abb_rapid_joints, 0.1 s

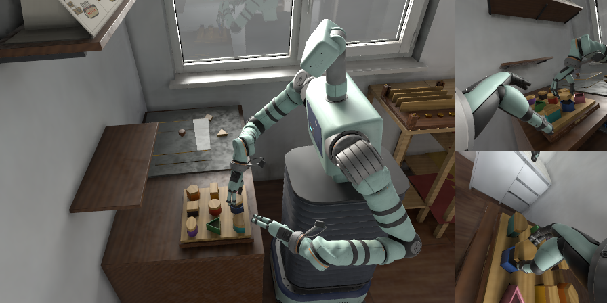R joints 49 20 -51 112 63 -93 46, 402 68 96, 0 0 -100, 52 85 0, 41, tips 13 13 104, 21 67 105, 6 67 105. L joints -24 19 24 136 117 -67 -8, 309 249 163, 27 -74 -62, -84 14 -53, 81, tips 13 10 103, 18 -89 104, 3 -90 105. Torso joints 203. Base. Camera 424 899 1005, 0 -78 -63, -100 5 -6
T_ROB_R: MoveAbsJ [49.3,19.6,-51.1,112.0,62.6,-93.1,46.4], vmax, fine, tool0;
T_ROB_R: g_MoveTo 41.4;
T_ROB_R: Set_thumb [12.9,13.0,104.4];
T_ROB_R: Set_index [20.6,66.8,105.2];
T_ROB_R: Set_middle [5.7,67.3,105.2];
T_ROB_L: MoveAbsJ [-24.5,19.5,24.2,135.6,116.8,-67.0,-7.5], vmax, fine, tool0;
T_ROB_L: g_MoveTo 80.6;
T_ROB_L: Set_thumb [12.8,10.3,103.3];
T_ROB_L: Set_index [17.8,-89.0,104.3];
T_ROB_L: Set_middle [3.4,-89.5,105.2];
Set_torso [202.5];
Set_base [0.0,0.0,0.0];

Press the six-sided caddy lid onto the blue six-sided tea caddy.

T_ROB_R: MoveAbsJ [48.8,19.7,-51.4,112.0,61.9,-92.6,46.1], vmax, fine, tool0;
T_ROB_R: g_MoveTo 26.6;
T_ROB_R: Set_thumb [15.4,45.1,94.4];
T_ROB_R: Set_index [18.7,48.1,101.3];
T_ROB_R: Set_middle [5.1,51.2,101.0];
